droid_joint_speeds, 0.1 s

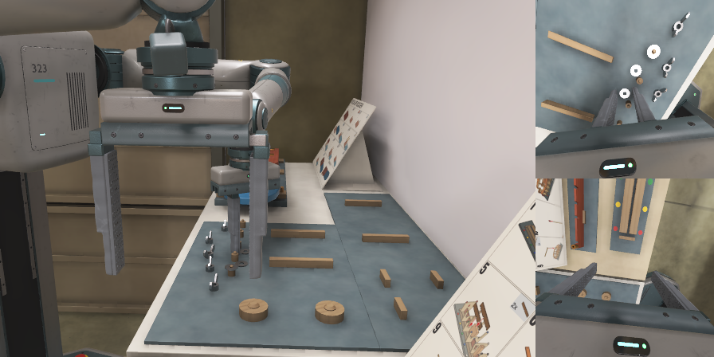R joints 101 55 -93 88 -84 96 -73, 642 -420 176, 0 0 -100, -96 -28 0, 128. L joints 89 16 -100 102 86 -80 42, 552 -3 14, 0 0 -100, -70 -72 0, 34. Torso joints 641. Base. Camera 837 -777 360, -29 93 -24, 95 30 2

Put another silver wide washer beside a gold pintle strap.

[0.00, -0.01, 0.00, -0.01, 0.00, 0.00, -0.01, 0.00, 0.00, 0.00, 0.00, -0.01, 0.00, 0.00, -0.01, 0.73, -0.001, 0.000, 0.000, 0.00]
